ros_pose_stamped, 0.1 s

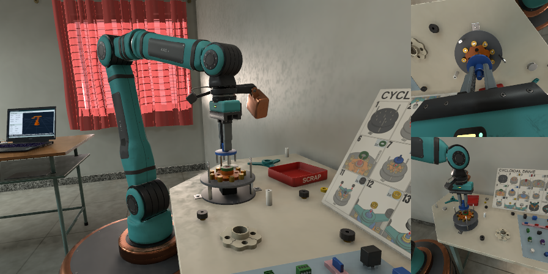R 408 -227 138, 0 0 -100, -47 88 0, 18. Camera 490 -923 282, -19 97 -17, 98 18 -6
pose: {position: {x: 0.4084, y: -0.2274, z: 0.1376}, orientation: {x: 0.241, y: -0.971, z: -0.001, w: 0.001}}
gripper: {position: 0.0184}

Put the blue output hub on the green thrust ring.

pose: {position: {x: 0.4097, y: -0.2305, z: 0.1195}, orientation: {x: 0.245, y: -0.969, z: 0.001, w: 0.001}}
gripper: {position: 0.0000}
